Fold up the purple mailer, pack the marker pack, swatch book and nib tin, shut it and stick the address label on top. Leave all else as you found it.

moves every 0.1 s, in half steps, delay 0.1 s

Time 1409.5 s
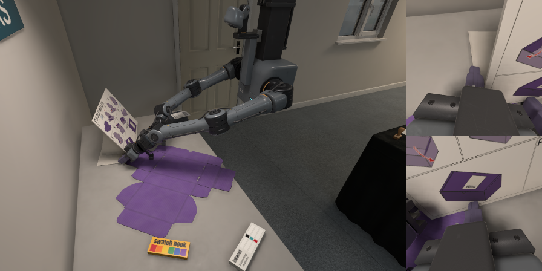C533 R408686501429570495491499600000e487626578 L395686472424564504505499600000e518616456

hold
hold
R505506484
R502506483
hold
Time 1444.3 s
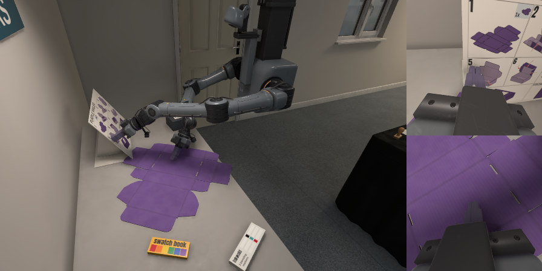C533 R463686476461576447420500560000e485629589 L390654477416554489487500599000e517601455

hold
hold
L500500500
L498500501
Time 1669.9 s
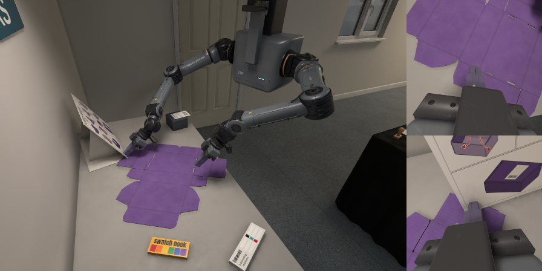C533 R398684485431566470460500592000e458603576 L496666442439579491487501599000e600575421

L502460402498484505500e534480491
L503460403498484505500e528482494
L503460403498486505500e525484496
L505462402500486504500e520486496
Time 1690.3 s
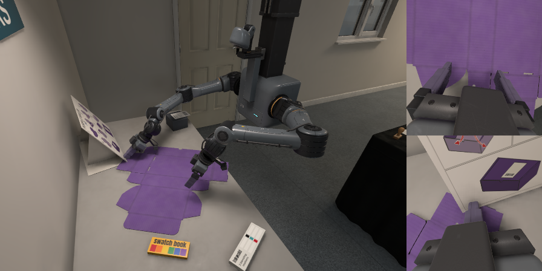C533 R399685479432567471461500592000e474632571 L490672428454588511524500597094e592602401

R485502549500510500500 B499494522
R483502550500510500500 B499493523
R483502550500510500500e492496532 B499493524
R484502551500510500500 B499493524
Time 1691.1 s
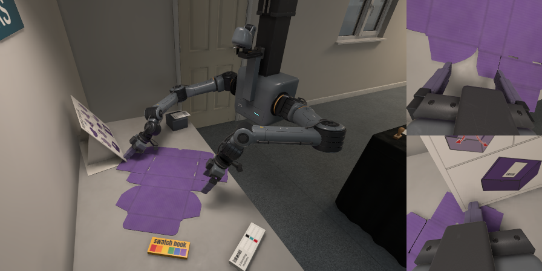C533 R400685479431567471461500592000e465633574 L506672421453588504509500600094e610601408

R485502549500508500500 B499494522
R485502544499508498500e493494529 B499494521
R486502541499508498500e493494526 B500494520
R488502541500508500500 B500494519
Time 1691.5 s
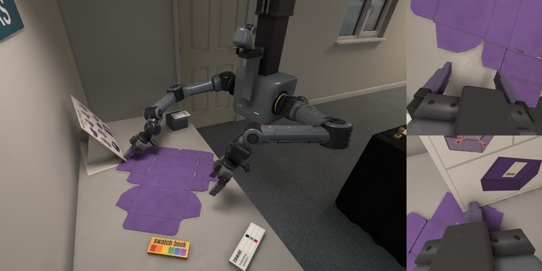C533 R400685479432567471461500592000e460633575 L513672418453588501503500600094e619601413

R487502539500508500500 B499495518
R487502536502508499500 B499495518
R490502532502506499500 B499496516
R490500528500506500500 B499496514
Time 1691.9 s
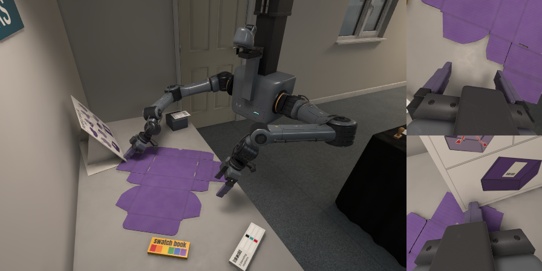C533 R400685479432567471461500592000e456634575 L520672416453588499497500600094e625602417

R491500525 B500496512
R492502523500504500500 B500497511
R492502520500504500500 B500498509
R496502514500504500500 B500498508
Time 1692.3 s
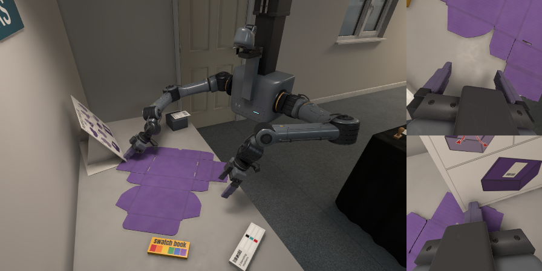C533 R400685479432567471461500592000e453634576 L524672415453588497493500600094e630602420

R496502509 B500498506
R495502507 B499499504
hold
hold
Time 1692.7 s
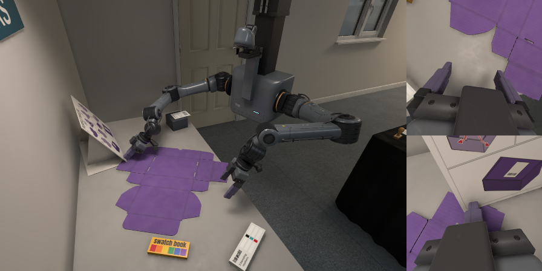C533 R400685479432567471461500592000e452634576 L526672415453588496492500600094e632602421

hold
R500500500
L500498500
Re500496500 L500494500e500494500
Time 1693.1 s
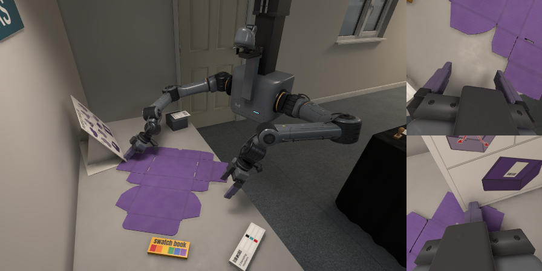C533 R400685479432567471461500592000e452634576 L526672414453588496492500600094e632602421

Re502492499 L500488500e500488500
R501502497e502490499 L500484500e500484500
Re502488499 L500482500e500480500
Re503486501 L500478500e500476500
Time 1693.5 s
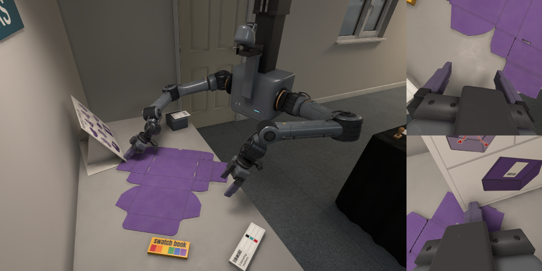C533 R400685479432567471461500592000e453633576 L526669414453588496492500600094e632599421

Re503482501 L500474500e500472500
Re503480501 L500470500e500470500
Re503478501 L500466500e500468500
Re504476500 L500464500e500464500
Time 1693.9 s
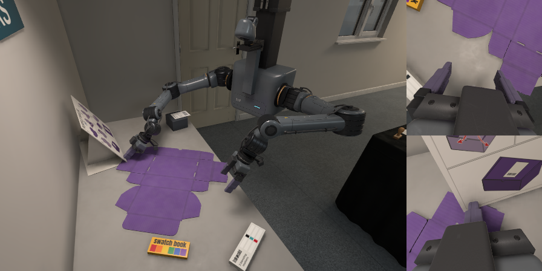C533 R400685479432567471461500592000e453629576 L526663415453588496492500600094e632593421

Re504476498 L500462500e500460500
Re504474498 L500460500e500460500
Re505474497 L500458500e500460500
Re504472495 L500456500e500456500
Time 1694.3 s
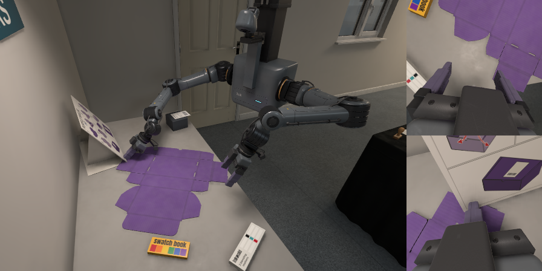C533 R400685479432567471461500592000e454623576 L526655415453588496492500600094e632585421

Re504474495 L500458500e500458500
Re506476494 L500456500e500460500
Re506474494 L500456500e500460500
Re507474492 L500458500e500458500
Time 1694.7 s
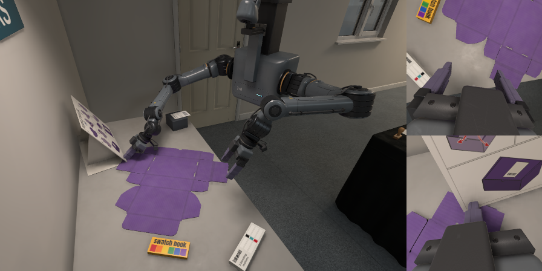C533 R400685479432567471461500592000e455617574 L526645415453588496492500600094e632575421

Re507474492 L500460500e500458500
Re507474492 L500460500e500460500
Re509476491 L500462500e500462500
Re510476488 L502466499e500462500
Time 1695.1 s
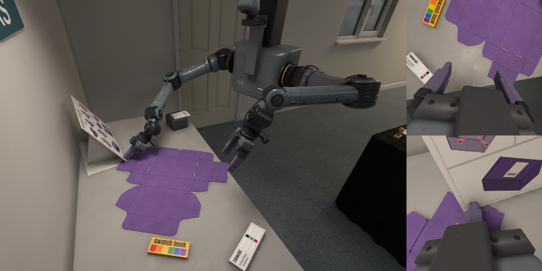C533 R400685479432567471461500592000e457611573 L526635415453588496492500600094e632566421

Re508476489 L502470499e500464500
Re507482492 L500472500e500470500
R500500500e507486492 L498474501e500474500
Re506488494 L500478500e500478500
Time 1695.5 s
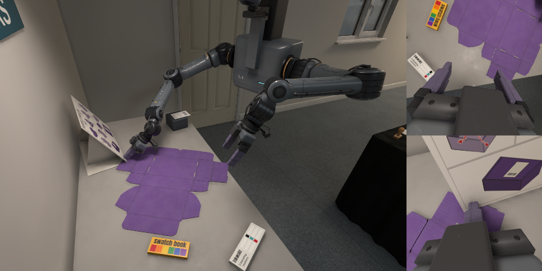C533 R400685479432567471461500592000e458606570 L526628414453588496492500600094e632558421

Re504490495 L500484500e500484500
Re504492495 L500488500e500488500
L500492500
hold
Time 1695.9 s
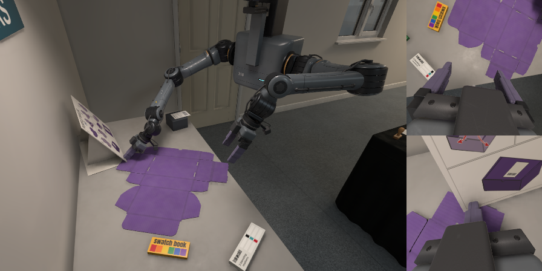C533 R400685479432567471460500592000e460604569 L526625415453588496492500600094e632555421

L500498500
hold
hold
hold
R497494499 L498518513502502499500
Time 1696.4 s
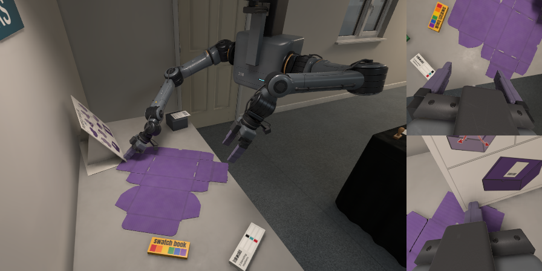C533 R400685479432567471460500592000e460604569 L526625414453588496492500600094e632554421

R495490498 L494540523504504498500
L489558535505506497500
L487568543505506497500
L488578549505506497500e474524493
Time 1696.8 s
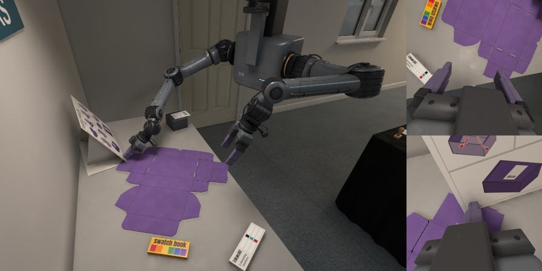C533 R399684478432567471460500592000e459604569 L524632419454589500494498600094e629557420

L487584552508508498500e468528494
L485584553508508498500e461534496
L485586553507508496500e460538496
R500500500 L485584553508508498500e459538499
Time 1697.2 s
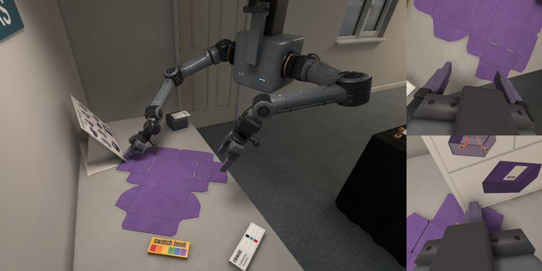C533 R399684478432567471461500592000e460603569 L521651431457590507500492600094e622564419

L488584554508508498500
L488578549505508497500
L488570545505506497500
L490556532504504500500
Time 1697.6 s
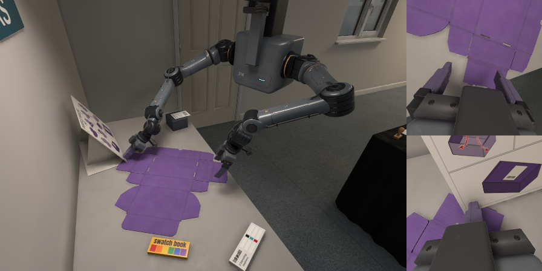C533 R399684478432567471461500592000e459604569 L519667441459590514505487599094e612573419

L496546522504504498500
L498538513502502499500
L499534503e490512503
L500530500
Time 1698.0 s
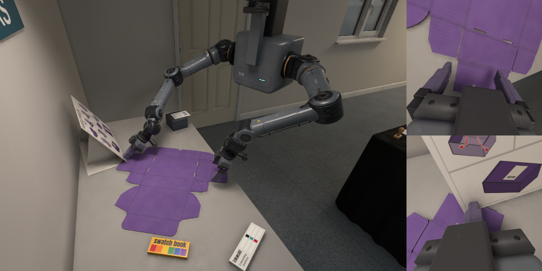C533 R399684478432567471460500592000e459604569 L517679448461590518508484598094e607580420

L499526498
L500516500
hold
hold
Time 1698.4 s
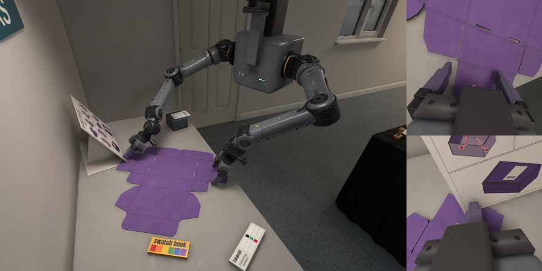C533 R399684478432567471461500592000e459604569 L517685448460590517508485598094e605582421

L502504504
R497502499 L504504507
L506504511
L506504515502498499500
L506504515
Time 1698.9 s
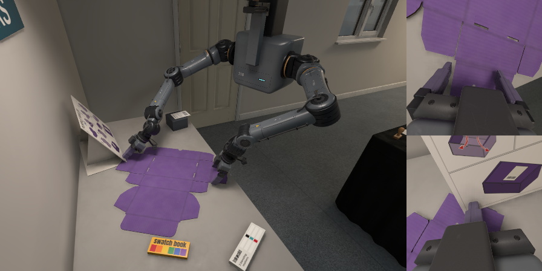C533 R399684478432567471461500592000e460604569 L517686448460590516508486599094e606582421

L506504515
L506504515
L507504517
L508504519504498498500
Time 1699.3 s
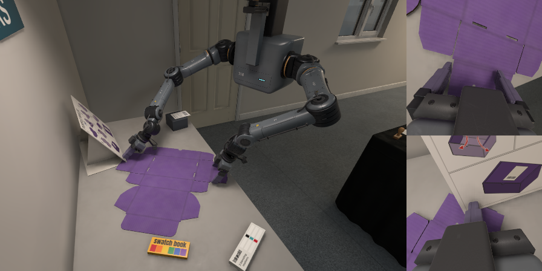C533 R399684478432567471461500592000e459604569 L517686450460590515507486599094e606582421

L508504519
L507504517
L507504517
L506504520
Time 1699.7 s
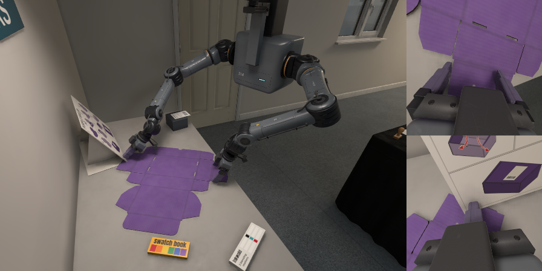C533 R399684479432567471461500592000e459604569 L518686452460590515506487599094e606583421

L507504521504498500500
L507504521
L507504521
L506504520505500497500
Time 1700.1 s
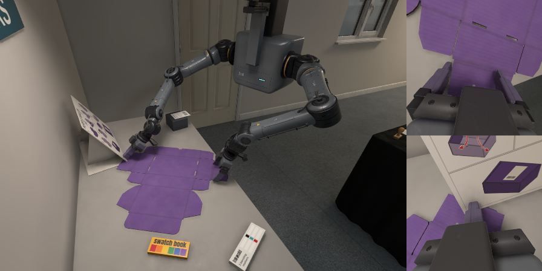C533 R399684479432567471461500592000e459604569 L518686453459590514505487599094e607583421

L506504520
L507504521
L507504521506498499500
R494502492 L505502522
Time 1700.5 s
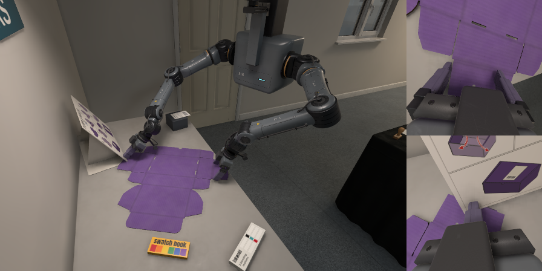C533 R399684479431567471461500592000e459604570 L519686455459590514505487599094e606583421

L507504521
L507504521
L505504522505498497500
L506504524
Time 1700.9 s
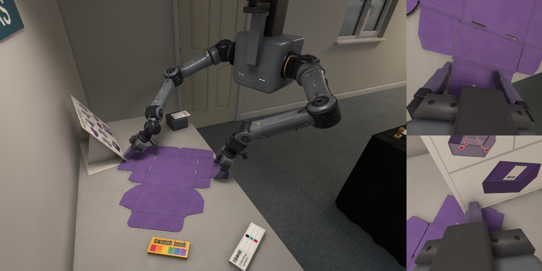C533 R399684479431567471461499592000e459604570 L519686457459590514504487599094e607584421

L506502524
L506502524
L505502522
L504502520506498499500
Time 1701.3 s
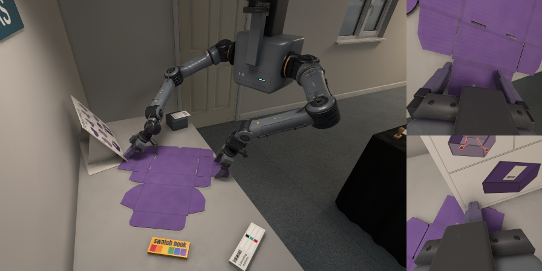C533 R400684479431567472461499592000e459604570 L520686459459590513503487599094e606584421

L504502520
L505504522e496498500
L506504524
L506504524
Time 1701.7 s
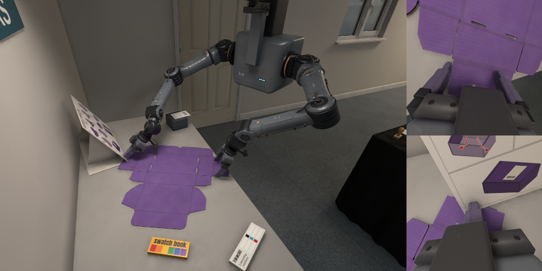C533 R400684479431567472461499592000e459604570 L520686461459590513501487599094e606584421

L506504524
L504504525505498497500
L504504525
L504502525
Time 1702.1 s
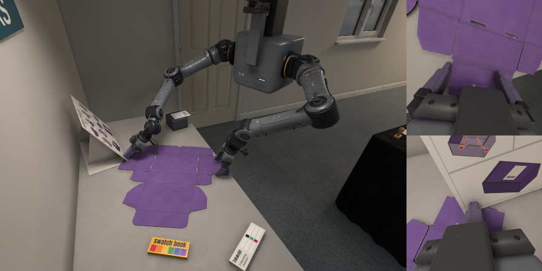C533 R400684479431567472461499592000e459604570 L521686463459590512501487599094e605584421

L504502525
L504502525506500499500
L504502525
hold
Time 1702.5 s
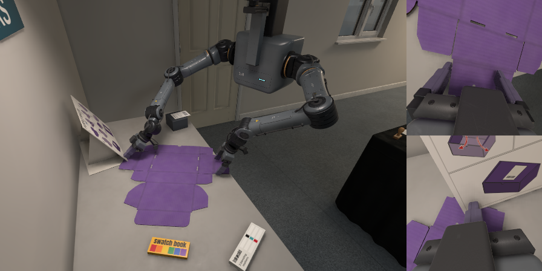C533 R400684480431567472461499592000e459604570 L521686465459590511500488599094e605585421

hold
hold
hold
L501502515506500499500
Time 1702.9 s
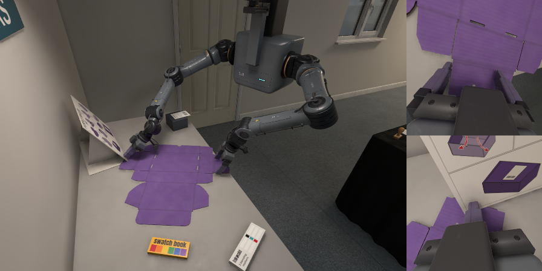C533 R400684480431567472461499592000e459604570 L522686466459590512500487599094e605585422

L502502517
L502502517506500499500
L503504519
L503504519
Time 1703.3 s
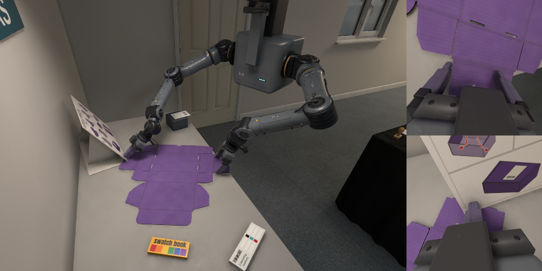C533 R400684479431567472461499592000e459604570 L522686467459590511499487599094e605585422

L504504520506500499500
L504502520
L504502520
L504502520
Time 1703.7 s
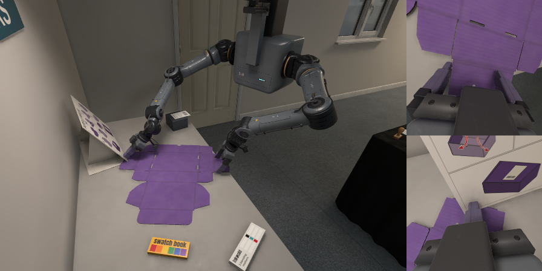C533 R400684479431567472461499592000e459604570 L522686468458590511499487599094e604586422

L501504520
L501504520
L502502521
L502502521508500498500
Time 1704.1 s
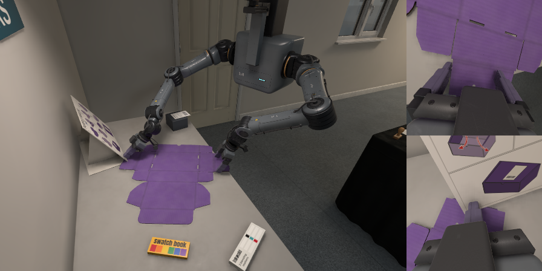C533 R400684479431567472461499592000e459604570 L522686469459590511499488599094e604586422

L502502521
L502504521506500499500
L502504521
L502502521
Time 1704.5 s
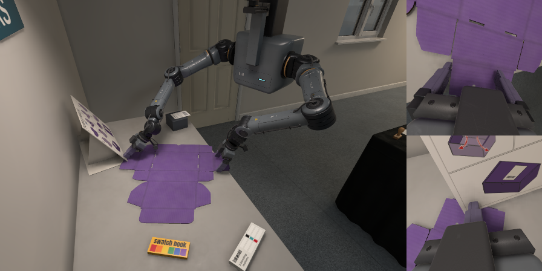C533 R400684479431567472461499592000e459604570 L522686470459590510498488599094e603586422

L502502521
L502502521
L502502521506498499500
L502502521
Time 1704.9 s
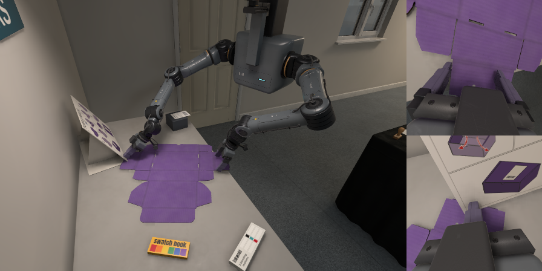C533 R400684479431567472461499592000e459604570 L523686471459590510498488599094e603586422

L502502521
L501502520
L501502520
L501502520
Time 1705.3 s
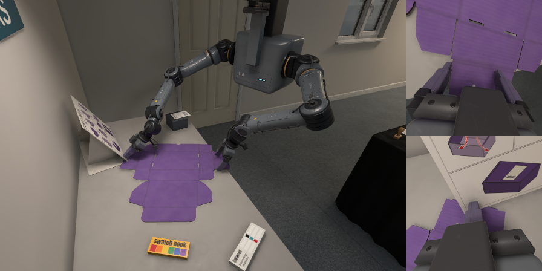C533 R400684479431567472461499592000e459604570 L523686473459590510497488599094e602587422

L501502520
hold
hold
hold
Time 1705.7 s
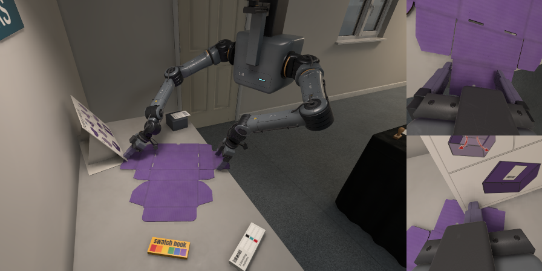C533 R400684479431567471461499592000e459604570 L523686474459591510497487599094e602587422

L501502515
L500502518
L501502520506500499500
L501502520
L501502520507500501500
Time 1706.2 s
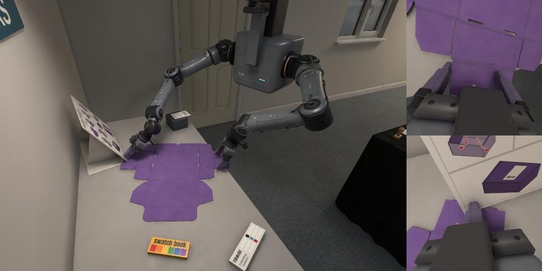C533 R399684479431567471461499592000e459604570 L523686474459591510496488599094e602587423

L501502520
L501504520506500499500
L501504520
L502502521
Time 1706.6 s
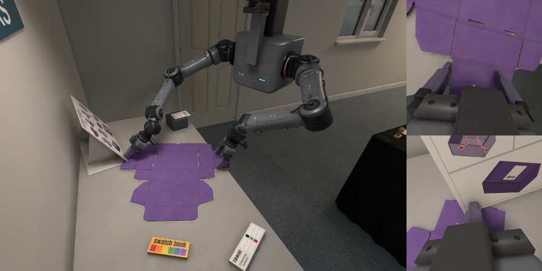C533 R399684479431567471461499592000e459604570 L523686475458590509495488599094e602588423

L502502521
L502502521
L501502522508500498500
L501502522
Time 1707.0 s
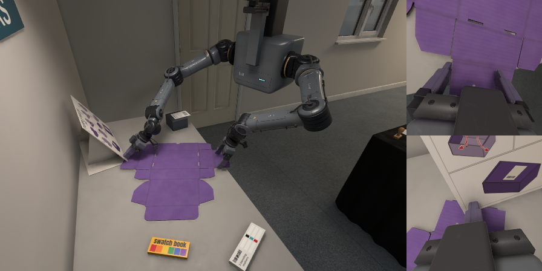C533 R399684479431567471461499592000e459604570 L523686476458590509495488599094e601588423

L502504521
L502504521507500501500
L501504522
L501504524e494500501
